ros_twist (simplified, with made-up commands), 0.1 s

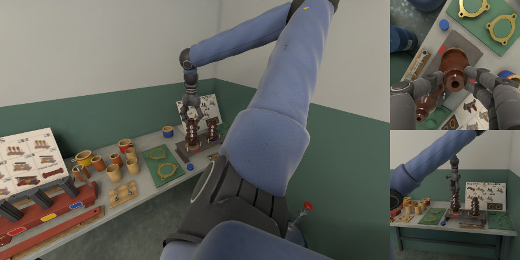R 381 -756 249, 0 0 -100, 100 -6 0, 36, tips 0 -32 176, 15 27 178, -15 27 178. Base. Head -68 32. Camera 86 -92 640, 32 -78 -53, -93 -38 0

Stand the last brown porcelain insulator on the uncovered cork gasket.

twist: {linear: {x: -0.001, y: -0.003, z: -0.027}, angular: {x: 0.00, y: 0.00, z: 0.00}}
gripper: {position: 0.021}
thumb: {thumb_x: 0.000, thumb_y: 0.000, thumb_z: 0.000}
index: {index_x: 0.000, index_y: 0.000, index_z: 0.000}
middle: {middle_x: 0.000, middle_y: 0.000, middle_z: 0.000}
cmd_vel: {linear: {x: 0.000, y: 0.000}, angular: {z: 0.00}}
head: {pan: 0.00, tilt: 0.00}
